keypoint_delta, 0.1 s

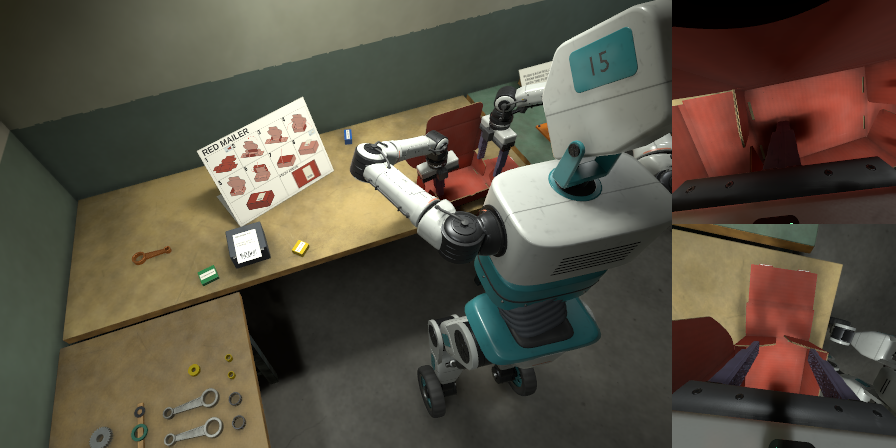R 467 1009 986, 3 100 -6, 31 -6 -95, 91. L 297 1080 931, 20 98 7, 93 -21 29, 0. Base. Camera 1895, -6 80 60, 100 7 0

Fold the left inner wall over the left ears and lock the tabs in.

R501515499502498491495502513 L498508499500500497499500497 B500500500
